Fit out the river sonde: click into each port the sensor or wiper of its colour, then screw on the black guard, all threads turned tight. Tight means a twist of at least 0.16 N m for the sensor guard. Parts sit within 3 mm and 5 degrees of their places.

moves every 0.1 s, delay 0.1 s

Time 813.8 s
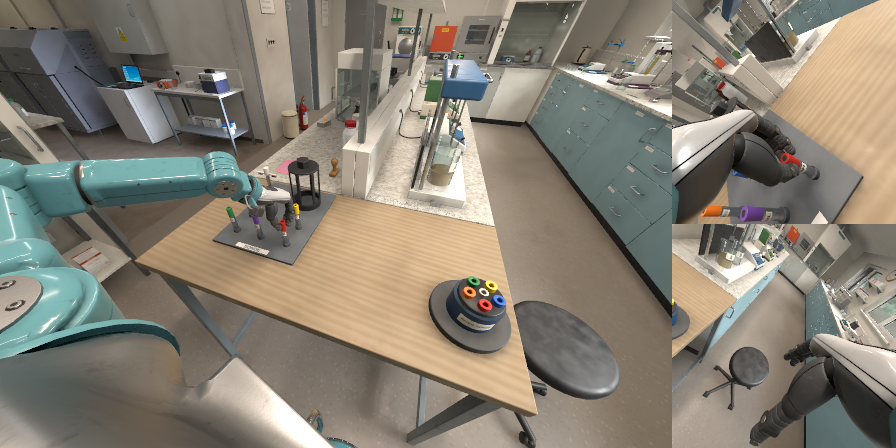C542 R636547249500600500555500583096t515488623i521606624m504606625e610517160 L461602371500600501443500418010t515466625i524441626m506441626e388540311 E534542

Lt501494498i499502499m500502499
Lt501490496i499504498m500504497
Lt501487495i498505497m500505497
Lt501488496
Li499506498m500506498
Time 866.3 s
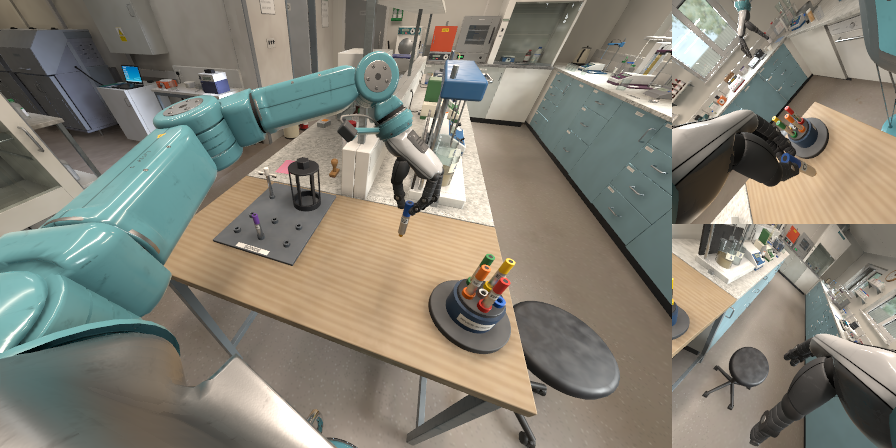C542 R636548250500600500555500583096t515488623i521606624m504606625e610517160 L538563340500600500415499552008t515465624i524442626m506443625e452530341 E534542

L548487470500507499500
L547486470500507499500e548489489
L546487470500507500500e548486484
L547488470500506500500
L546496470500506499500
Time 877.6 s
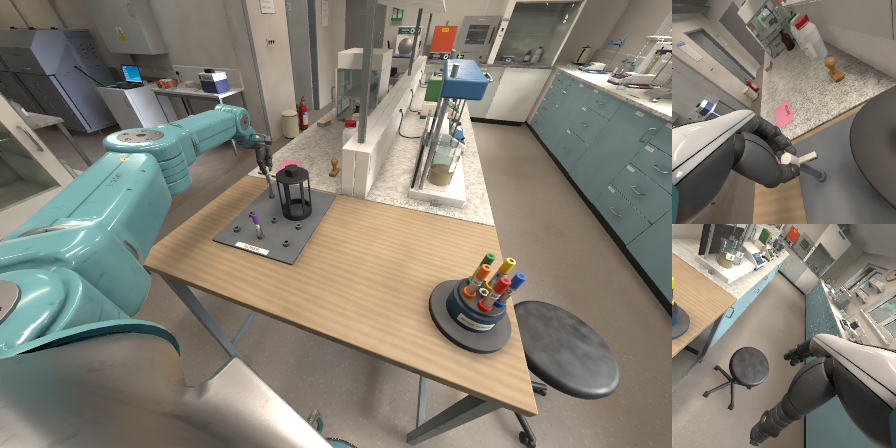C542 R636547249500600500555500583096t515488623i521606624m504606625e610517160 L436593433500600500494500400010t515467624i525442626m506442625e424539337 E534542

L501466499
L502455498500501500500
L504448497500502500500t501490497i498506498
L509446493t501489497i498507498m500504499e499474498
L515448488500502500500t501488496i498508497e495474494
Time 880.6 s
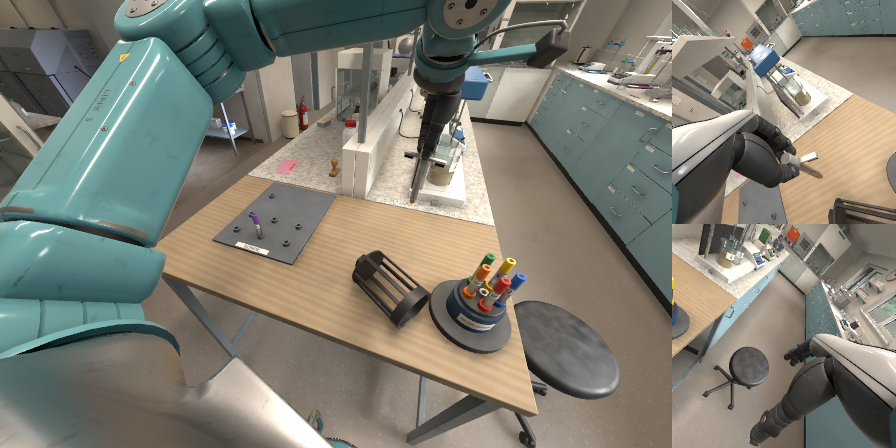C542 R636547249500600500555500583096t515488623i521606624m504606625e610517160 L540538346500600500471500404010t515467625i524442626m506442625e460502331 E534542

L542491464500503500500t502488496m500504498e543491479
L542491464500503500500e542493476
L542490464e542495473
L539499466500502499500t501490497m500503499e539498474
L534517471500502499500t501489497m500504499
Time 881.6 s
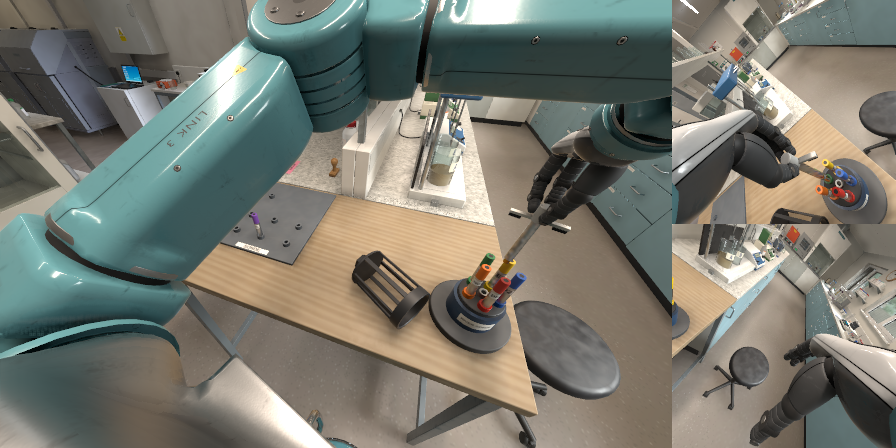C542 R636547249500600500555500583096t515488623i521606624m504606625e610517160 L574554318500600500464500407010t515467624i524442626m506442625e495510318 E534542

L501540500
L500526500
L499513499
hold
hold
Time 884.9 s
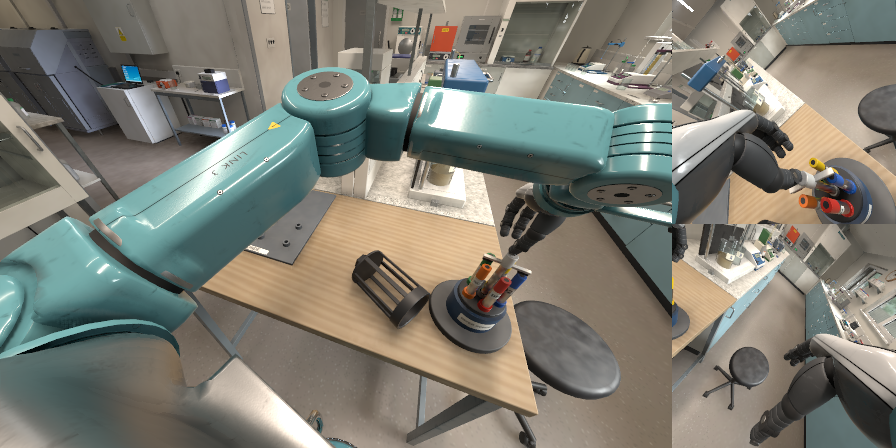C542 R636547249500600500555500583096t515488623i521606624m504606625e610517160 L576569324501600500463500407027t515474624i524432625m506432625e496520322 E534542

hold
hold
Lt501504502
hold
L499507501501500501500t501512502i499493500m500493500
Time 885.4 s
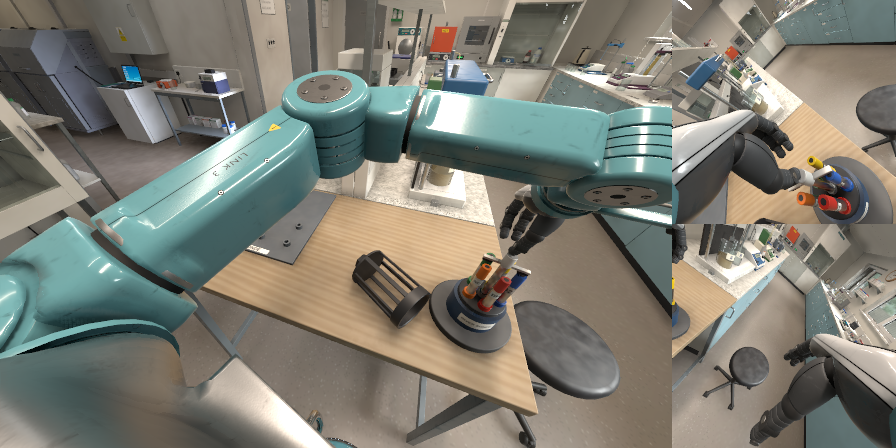C542 R636547249500600500555500583096t515488623i521606624m504606625e610517160 L576570323501600499463499407026t515472623i524432625m506432625e496521322 E534542

L498492502500501500500t501520501i499488500m500488500e497491500
L487483507498503497500t500525500i500488500m500488500
L467481514496505493500t500514500m500492500
L452492521493506490500t499501500
L448504525491508488500t499495500
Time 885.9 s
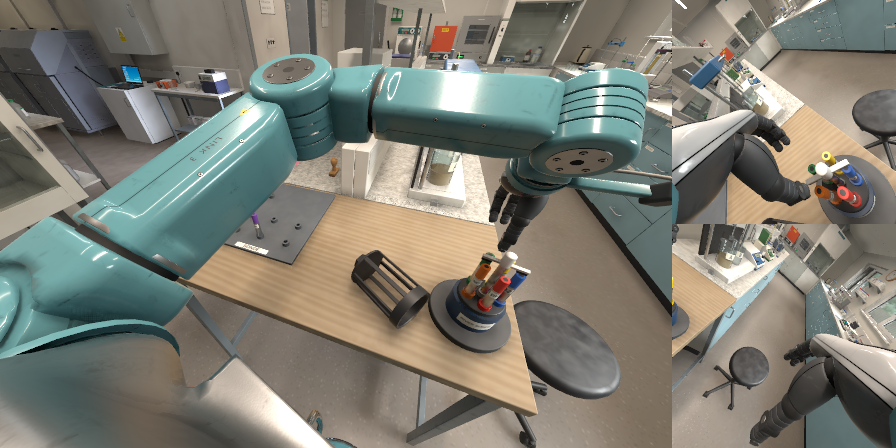C542 R636547249500600500555500583096t515488623i521606624m504606625e610517160 L565564328509599493457497410060t515494625i524418625m506418625e480519332 E534542

L450512524490509487500e421523530
L454515521489509487500e422527520
L456515519489509487500e425528510
L458517519489509487500t500499500e429529502
L460518520489509487500e434526494
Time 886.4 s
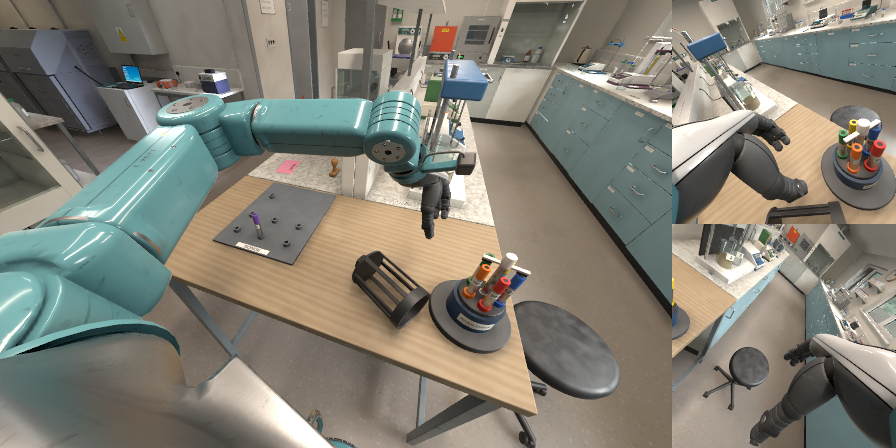C542 R636547249500600500555500583096t515488623i521606624m504606625e610517160 L544570337527593474443494418056t515489624i524418625m506418625e448530341 E534542

L461519519489509487500
L462521519489509486500
L462527518489509487500
L464531518489509487500
L466537518489508487500
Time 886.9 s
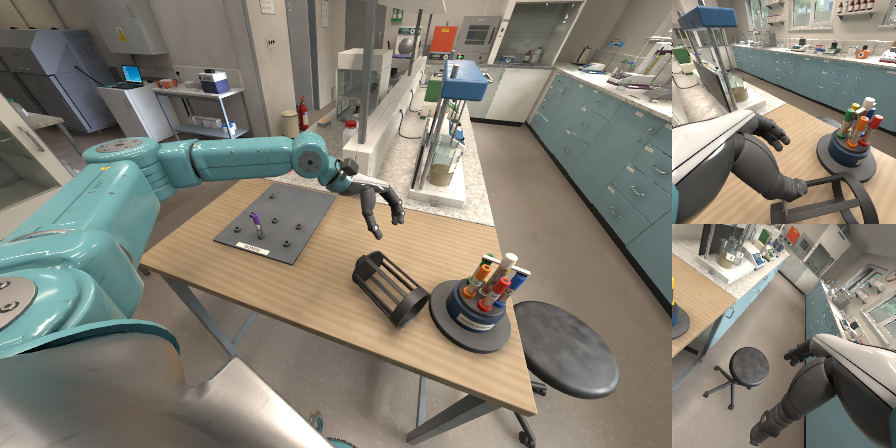C542 R636547249500600500555500583096t515488623i521606624m504606625e610518160 L524582346542577451429494430056t515489624i524418625m506418625e418543335 E534542

L470543516490508487500
L475549512492508488500
L483547508494506490500
L492540504496504493500
L497526500
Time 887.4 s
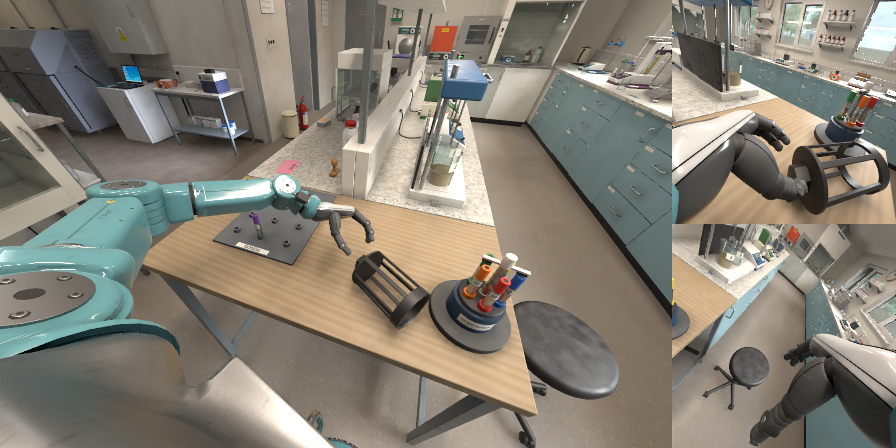C542 R636547249500600500555500583096t515488623i521606624m504606625e610517160 L511605352549558435420500440056t515489624i524418625m506418625e412560329 E534542

L499512499499501499500
hold
hold
L501500499
L501501499
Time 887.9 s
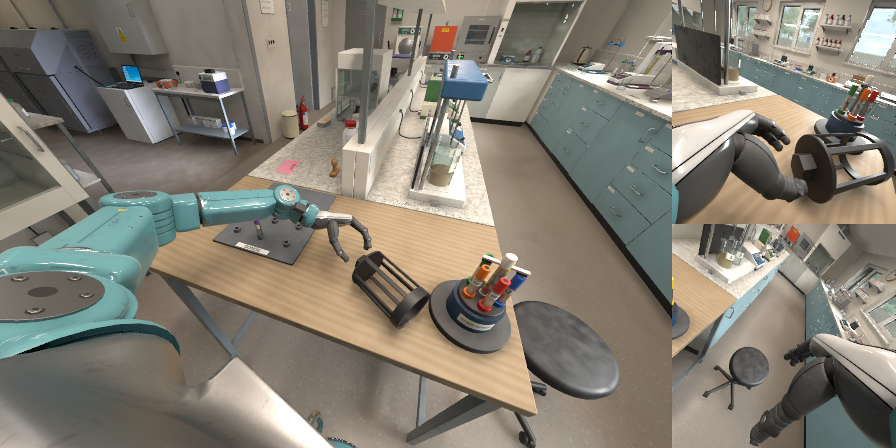C542 R636547249500600500555500583096t515488623i521606624m504606625e610517160 L511608352549557434420500440056t515489624i524418625m506418625e413562328 E534542

L503503496
L505505493
L506507491
L506507491e502500502
L506507492
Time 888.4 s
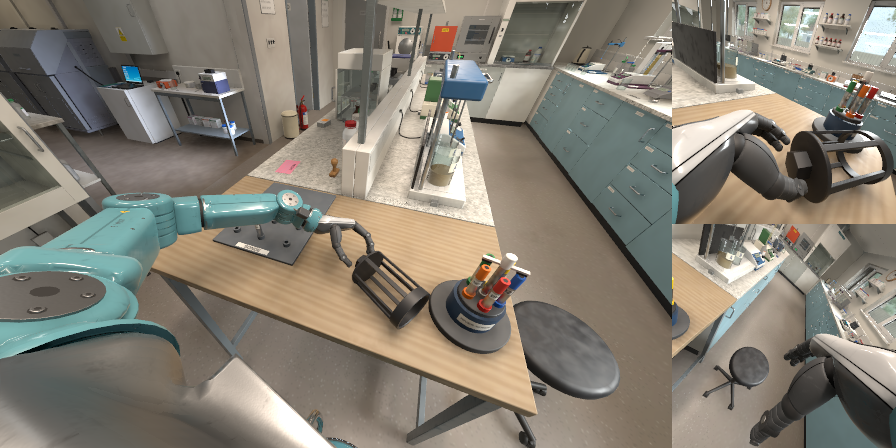C542 R636547249500600500555500583096t515488623i521606624m504606625e610517160 L513611349549557434420500440056t515489624i524418625m506418625e413563328 E534542

L506506493
hold
hold
hold
L500500500t500495500i500505500m500505500
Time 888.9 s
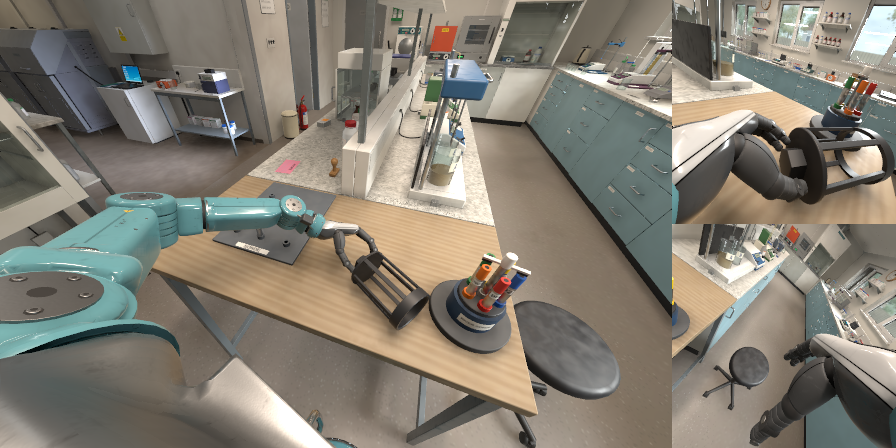C542 R636547249500600500555500583096t515488623i521606624m504606625e610517160 L515612347549557434420500440056t515489624i524418625m506418625e414563329 E534542

hold
Lt500495500i500505500m500505500
Lt500496500i500505500m500505500
Lt500496500i500505500m500505500
Lt500496500i500505500m500505500
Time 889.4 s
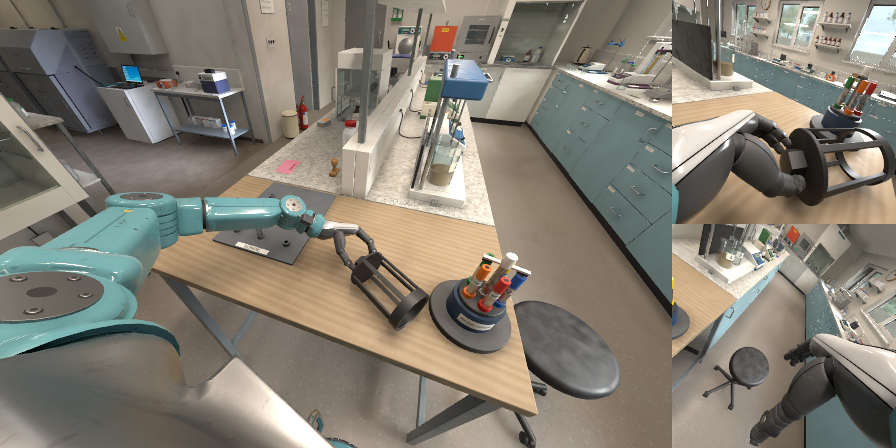C542 R636547249500600500555500583096t515488623i521606624m504606625e610517160 L515612347549557434420500440042t515482624i524426625m506426625e414563329 E534542

Lt500496500i500505500m500505500
Lt500496500i500505500m500505500
Lt500501500i500499500m500505500
Li500499500m500505500
Lt501491499i499505499m500503499
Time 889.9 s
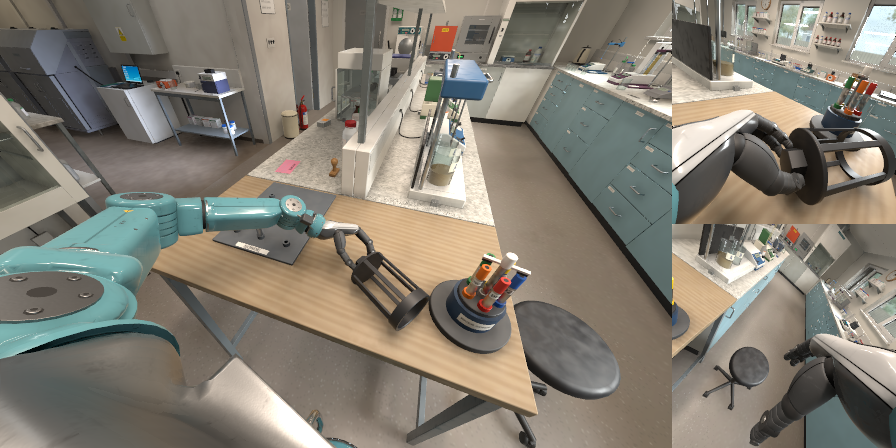C542 R636547249500600500555500583096t515488623i521606624m504606625e610517160 L515612347549557434420500440037t515482625i524428625m506432626e414563329 E534542

Lt502472493i498514497m500510496
Lt504458484i497520494m499517492
Lt505455481i497522493m499520490
Li497523492m499521490
Li498524492
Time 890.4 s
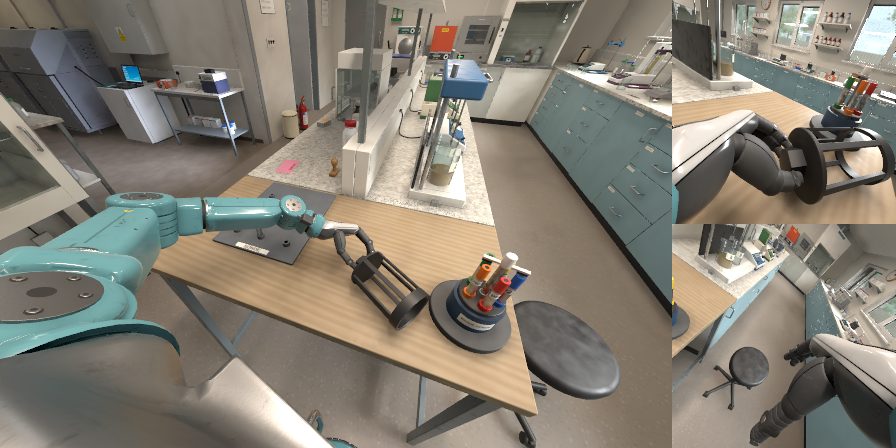C542 R636547249500600500555500583096t515488623i521606624m504606625e610517160 L515612347549557434420500440031t515478624i523430625m505432625e414563329 E534542

hold
hold
hold
hold
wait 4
L500490500501500501500
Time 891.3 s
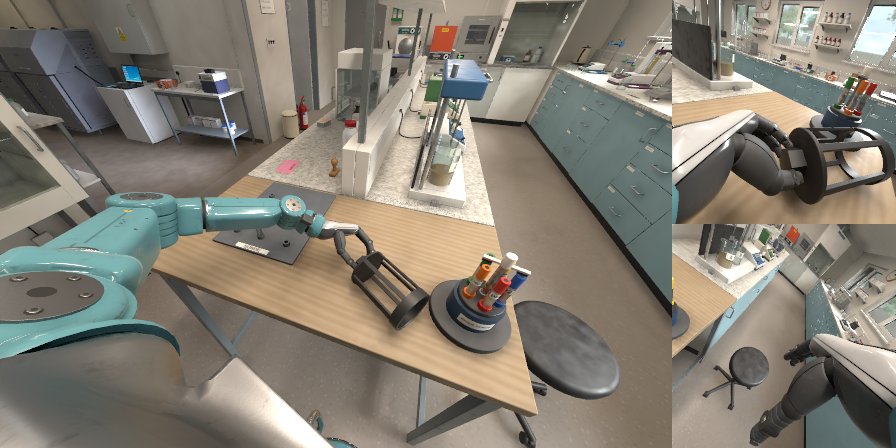C542 R636547249500600500555500583096t515488623i521606624m504606625e610517160 L515612347549557434420500440031t515478624i524430625m505433625e414563329 E534542

L500478500502500502500
L501469500507500505500
L502467499512500508500
L502468499514500510500
L502471499515501511500
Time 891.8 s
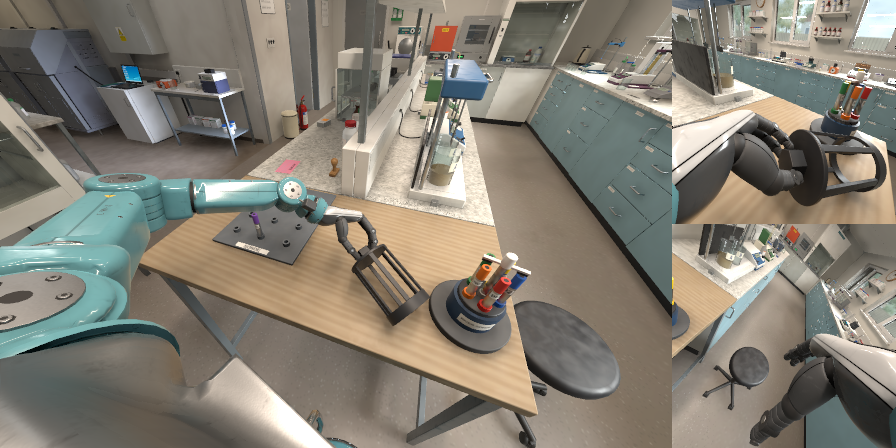C542 R636547249500600500555500583096t515488623i521606624m504606625e610517160 L515599347542571444420500440030t515478624i525432625m505433625e411552330 E534542

L502474499515501511500
L503475499515500511500
L503477500515500511500
L504478500515500511500e509482506
L504479500515500511500
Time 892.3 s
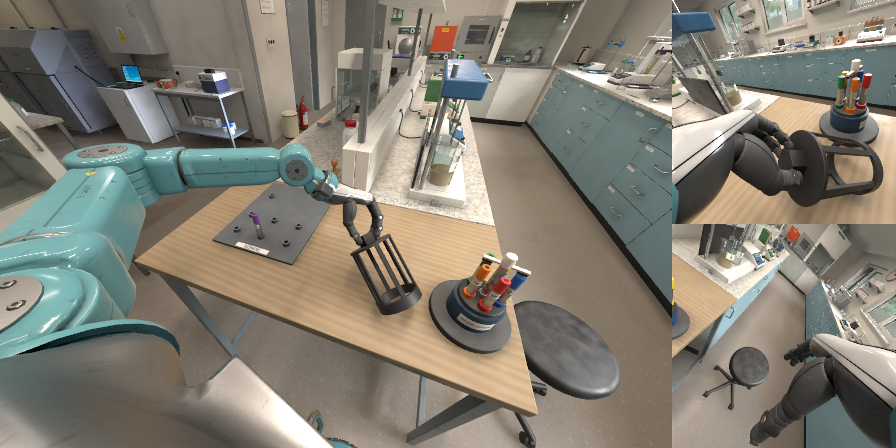C542 R636547249500600500555500583096t515488623i521606624m504606625e610517160 L516588347525591466419500441030t515477624i525433625m505433625e413542333 E534542

L504479500515500511500
L504481501515500511500
L506481501515500511500
L506482502515500511500
L506482502515500511500
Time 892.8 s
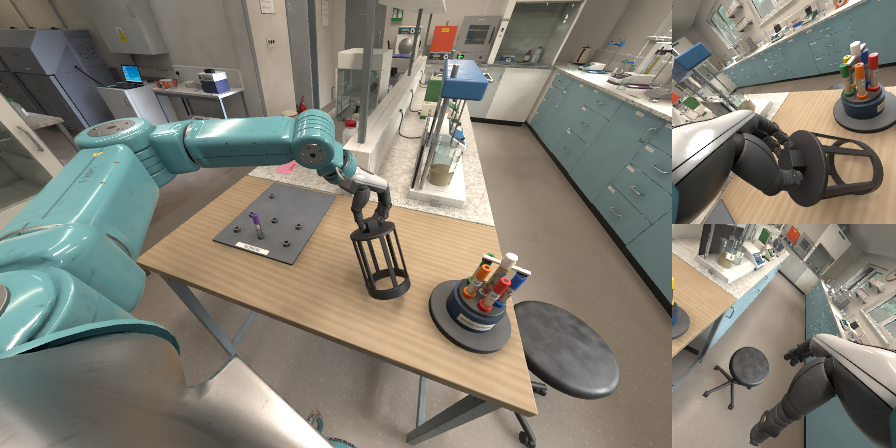C542 R636547249500600500555500583096t515488623i521606624m504606625e610517160 L518578349506600493420500441030t515477624i525433625m505433625e422535337 E534542

L507483503515500512500
L509483504515500512500
L510484507516500511500e529481505
L512486508516500511500
L514490510515500511500
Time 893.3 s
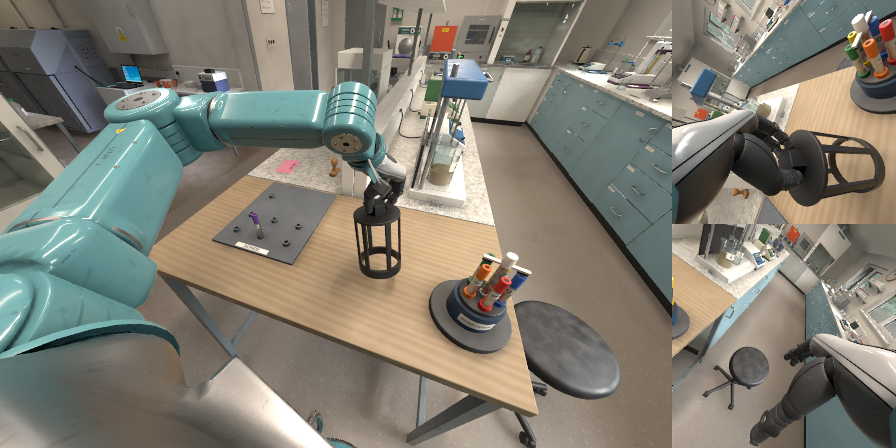C542 R636546249500600500555500583096t515488623i521606624m504606625e610517160 L521569353485597520420500440030t515477624i525433625m505433625e436525339 E534542

L515494512515500511500
L514506512515500511500
L512518509515500511500t504457481m501522490
L508525505511501508500
L504525502508501505500
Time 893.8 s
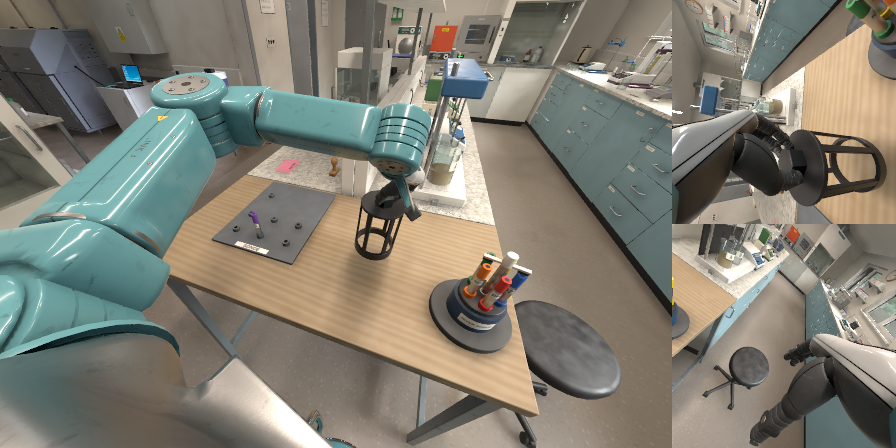C542 R636546249500600500555500583096t515488623i521606624m504606625e609517160 L527573359468584543420500441030t515477624i526433625m507432625e452524340 E534542

L501516500
L500506499501500501500
hold
hold
L499504501496500495500
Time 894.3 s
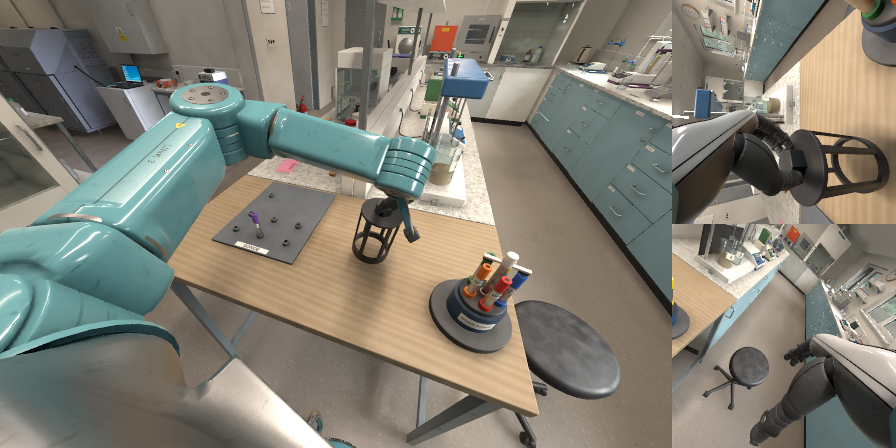C542 R636546249500600500555500583096t515488623i521606624m504606625e609517160 L527577359466582546419500441030t515477624i526433625m507432625e454526340 E534542

L497510502492500491500e481508502
L497514502493500492500e485507501
L499513501496500495500
L500509500
hold
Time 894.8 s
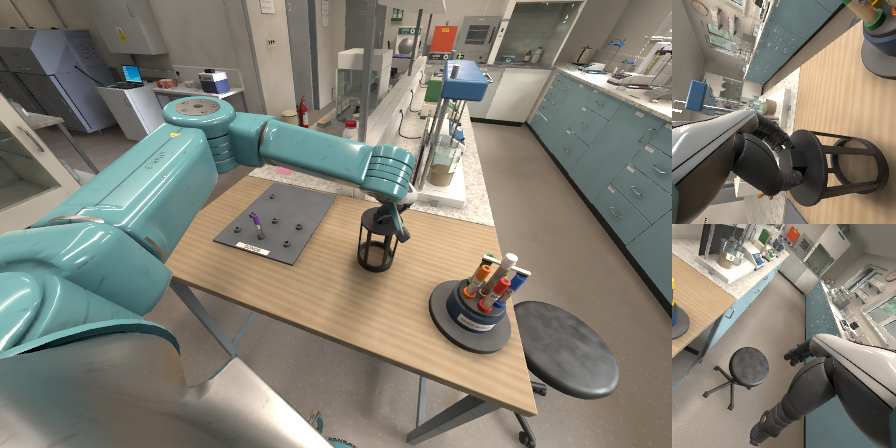C542 R636548250500600500555500583096t515488623i521606624m504606625e610517160 L527584359475589539419503441030t515478624i526433625m507432625e449531341 E534542

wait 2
L500500500
hold
Lt506457481
hold
Lt503472491i496513496m499514494
Lt500495499i499502499m500503499
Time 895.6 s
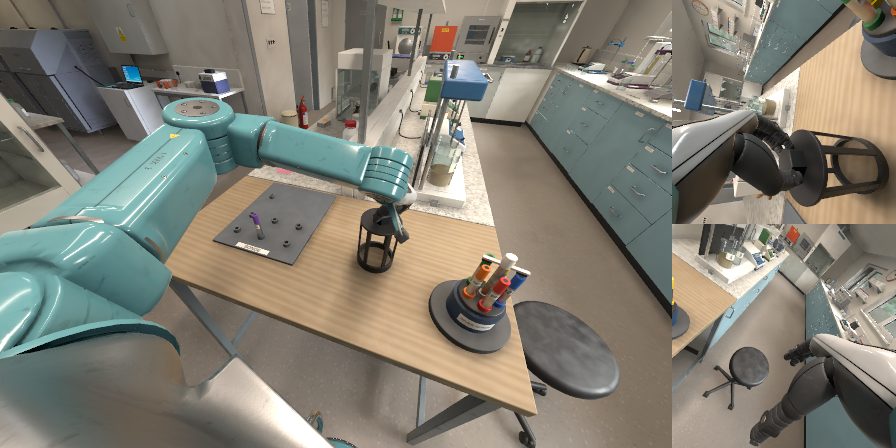C542 R636548249500600500555500583096t515488623i521606624m504606625e610517160 L527584359475589539420503441030t515478624i526433625m507432625e448531341 E534542

Lt500501500i500499500m500499500
Lt500501500i501499500m500499500
Lt500501500i500498500m500498500
Lt500501500i500498500m500498500
Lt500506499i499492500m500493499
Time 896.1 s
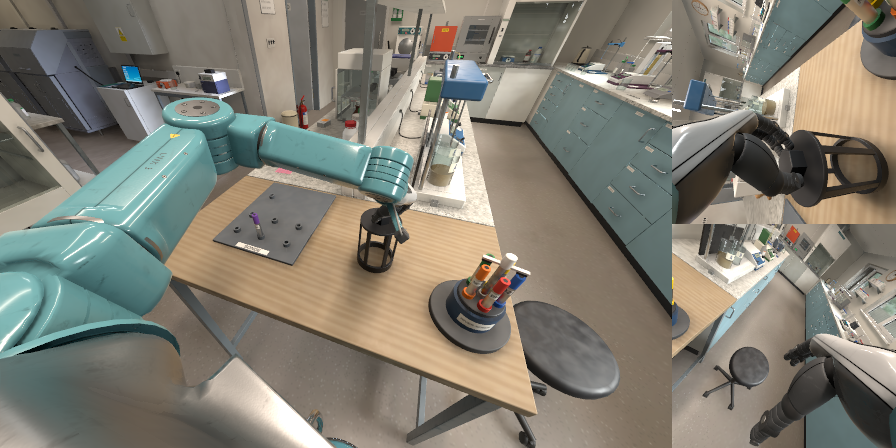C542 R636548249500600500555500583096t515488623i521606624m504606625e610517160 L527584359475589539419503441036t514481624i526431625m507429626e448531341 E534542

Lt501510499i499487500m500489499
Lt501508500m500490500
Lt500504500i499494500
hold
hold
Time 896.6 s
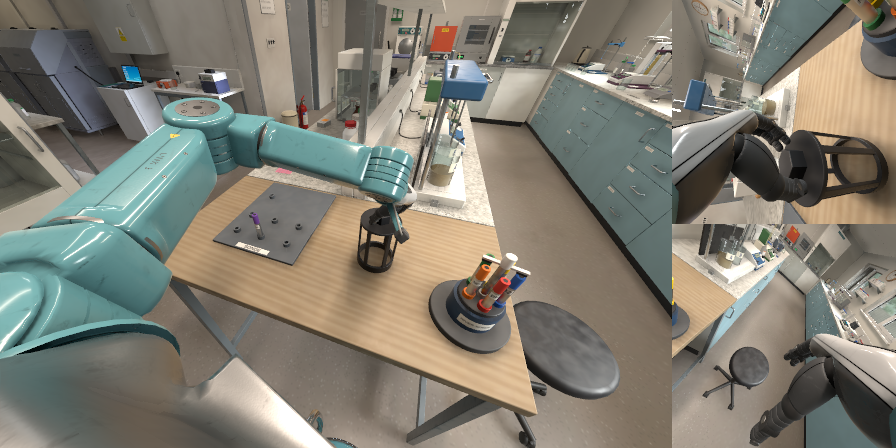C542 R636548249500600500555500583096t515488623i521606624m504606625e610517160 L527584359475589539420503441057t515490624i524418625m507418626e448531341 E534542

Lt500499501
hold
L500498501500499499500t500499500
L499493501498496498500
L498489502496493496500
L498489502494489493500
L499492502493486491500
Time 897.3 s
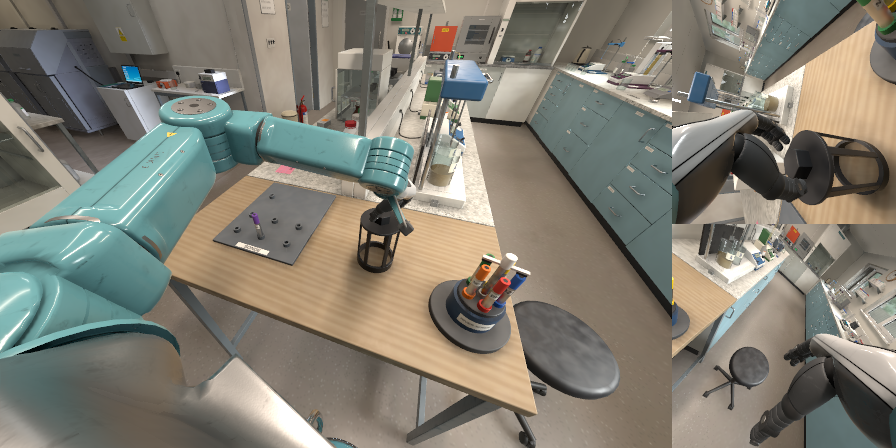C542 R636548249500600500555500583096t515488623i521606624m504606625e610517160 L527581360477592532426505433056t515489624i524418625m507418626e447530341 E534542

L499494502492485491500
L499495502492485491500
L498494502492484490500
L498495502493484490500
L498495502493485491500
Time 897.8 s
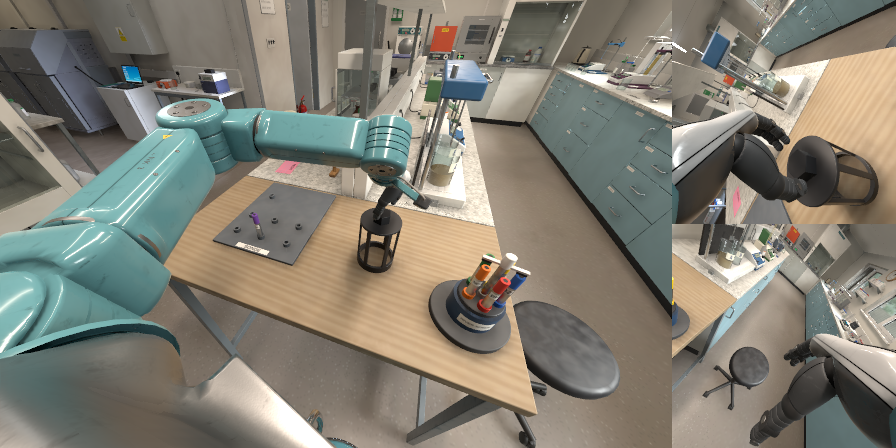C542 R636548249500600500555500583096t515488623i521606624m504606625e610517160 L526578360486598515446505416056t515489624i524418625m507418626e446531341 E534542

L498494502492485491500e497499500
L498494502492485491500e495499500
L499494501494488492500e497500500
L500496501497493495500e497500500
L500499500
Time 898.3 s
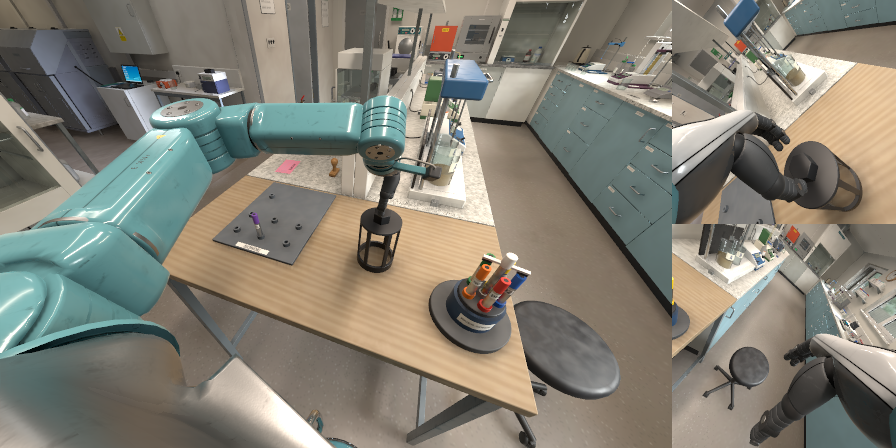C542 R636547249500600500555500583096t515488623i521606624m504606625e610517160 L526575360500600501468501405056t515489624i524418625m507418626e445531341 E534542

L500500500
hold
L500500500500501501500
L500503500500506501500
L500507500500513500500
L500509500500517500500
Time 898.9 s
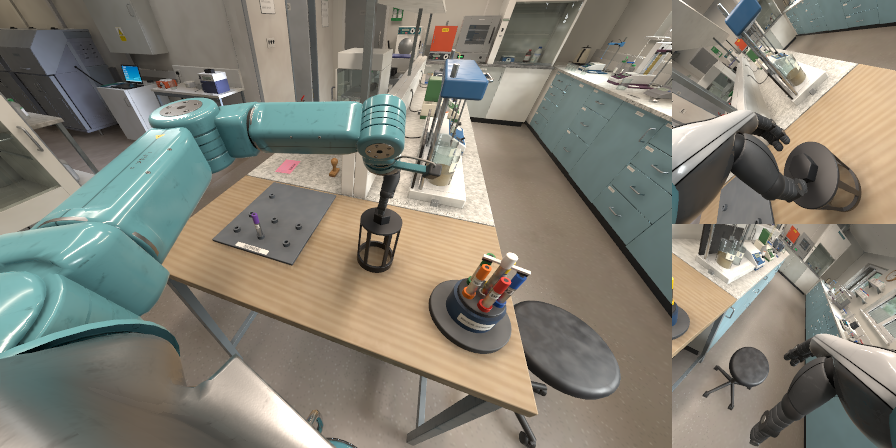C542 R636547249500600500555500583096t515488623i521606624m504606625e610517160 L526575360500600501466500406056t515489624i524418625m507418626e444531341 E534542

L500508500500518500500
L500508500499518500500
L500509500499517500500t500498500i500502500m500502499
L500511501500512500500t500495500i500505500m500505499
L500514500500506500500m500505500
